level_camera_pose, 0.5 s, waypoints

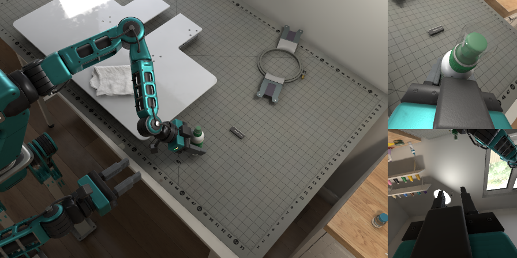R -99 917 454, 75 2 66, -66 0 75, 40. L 99 1162 678, 80 60 7, 8 0 -100, 46. Camera 1214, 6 84 54, 100 -7 0
R475729363575502566434500575040 L525790420580560507508500400046

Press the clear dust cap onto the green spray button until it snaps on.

L525793420580560507508500400072
